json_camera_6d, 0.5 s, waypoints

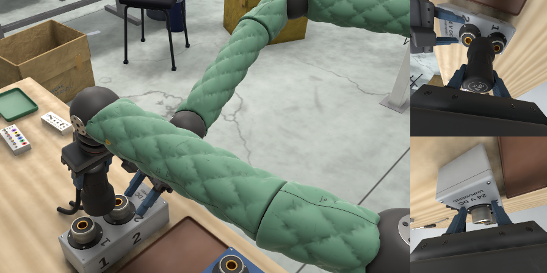R -162 151 991, -57 79 21, 52 55 -65, 56. L -233 79 867, -26 57 78, -68 46 -56, 53. Camera 846, 1 -76 -64
{"right": {"position": [-0.162, 0.151, 0.991], "rotation": [0.632, 0.262, 0.730, 0.521, 0.554, -0.650], "gripper": 0.056}, "left": {"position": [-0.233, 0.079, 0.867], "rotation": [0.683, 0.678, -0.271, -0.684, 0.463, -0.564], "gripper": 0.053}}

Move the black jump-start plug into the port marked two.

{"right": {"position": [-0.162, 0.163, 1.001], "rotation": [0.647, 0.240, 0.724, 0.520, 0.556, -0.649], "gripper": 0.056}, "left": {"position": [-0.204, 0.069, 0.897], "rotation": [0.682, 0.681, -0.268, -0.686, 0.467, -0.559], "gripper": 0.043}}
